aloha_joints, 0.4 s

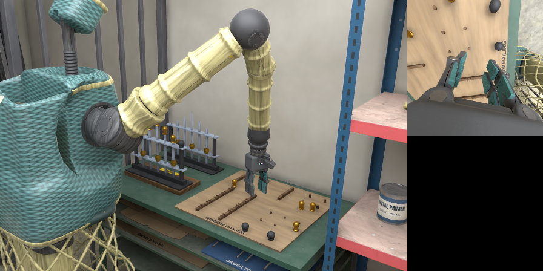R joints 148 38 -6 125 -65 -31 147, 554 -426 154, 1 0 -100, -92 38 -1, 45. Torso joints 775. Base. Camera -709 -1331 915, 69 65 -33, 69 -73 0
[2.583, 0.663, -0.099, 2.179, -1.139, -0.532, 2.557, 0.40, 0.775, 0.000, 0.000, 0.000]

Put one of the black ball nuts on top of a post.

[2.595, 0.751, -0.267, 2.152, -1.205, -0.471, 2.479, 0.40, 0.775, 0.000, 0.000, 0.000]
